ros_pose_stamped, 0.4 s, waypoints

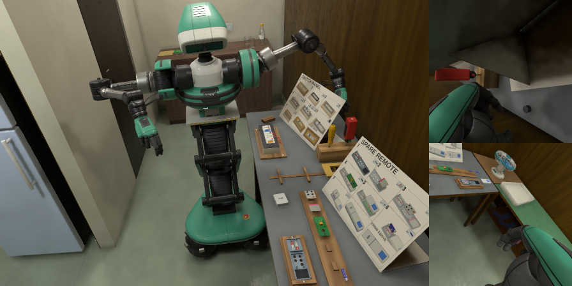R 412 -252 316, 1 0 -100, 91 41 1, 66, tips 16 6 125, 23 87 126, 6 87 126, -10 40 66, -21 39 60. L 16 735 121, 23 49 -84, -77 62 15, 19, tips 15 -23 124, 15 -70 125, 7 -44 74, -10 -40 66, -21 -39 59. Base. Camera 1434 -18 993, -83 1 -56, 8 99 -10
right_pose: {position: {x: 0.4116, y: -0.2524, z: 0.3164}, orientation: {x: 0.542, y: 0.840, z: 0.002, w: 0.003}}
right_gripper: {position: 0.0661}
right_thumb: {thumb_x: 0.0157, thumb_y: 0.0058, thumb_z: 0.1246}
right_index: {index_x: 0.0234, index_y: 0.0870, index_z: 0.1257}
right_middle: {middle_x: 0.0065, middle_y: 0.0868, middle_z: 0.1257}
right_ring: {ring_x: -0.0097, ring_y: 0.0404, ring_z: 0.0658}
right_little: {little_x: -0.0212, little_y: 0.0390, little_z: 0.0595}
left_pose: {position: {x: 0.0164, y: 0.7346, z: 0.1209}, orientation: {x: -0.393, y: 0.875, z: 0.181, w: 0.215}}
left_gripper: {position: 0.0188}
left_thumb: {thumb_x: 0.0148, thumb_y: -0.0232, thumb_z: 0.1240}
left_index: {index_x: 0.0154, index_y: -0.0704, index_z: 0.1254}
left_middle: {middle_x: 0.0065, middle_y: -0.0436, middle_z: 0.0737}
left_ring: {ring_x: -0.0098, ring_y: -0.0403, ring_z: 0.0661}
left_little: {little_x: -0.0211, little_y: -0.0393, little_z: 0.0594}
base: {forward: 0.0000, left: 0.0000, turn_left: 0.000}

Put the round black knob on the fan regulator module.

right_pose: {position: {x: 0.4119, y: -0.2521, z: 0.3164}, orientation: {x: 0.542, y: 0.840, z: 0.001, w: 0.003}}
right_gripper: {position: 0.0664}
right_thumb: {thumb_x: 0.0162, thumb_y: 0.0059, thumb_z: 0.1246}
right_index: {index_x: 0.0233, index_y: 0.0874, index_z: 0.1257}
right_middle: {middle_x: 0.0064, middle_y: 0.0870, middle_z: 0.1257}
right_ring: {ring_x: -0.0098, ring_y: 0.0403, ring_z: 0.0655}
right_little: {little_x: -0.0210, little_y: 0.0390, little_z: 0.0596}
left_pose: {position: {x: 0.0548, y: 0.7424, z: 0.0154}, orientation: {x: -0.525, y: 0.829, z: 0.143, w: 0.128}}
left_gripper: {position: 0.0192}
left_thumb: {thumb_x: 0.0150, thumb_y: -0.0232, thumb_z: 0.1245}
left_index: {index_x: 0.0151, index_y: -0.0699, index_z: 0.1254}
left_middle: {middle_x: 0.0065, middle_y: -0.0437, middle_z: 0.0736}
left_ring: {ring_x: -0.0099, ring_y: -0.0401, ring_z: 0.0659}
left_little: {little_x: -0.0216, little_y: -0.0392, little_z: 0.0593}
base: {forward: -0.0001, left: 0.0002, turn_left: 0.000}
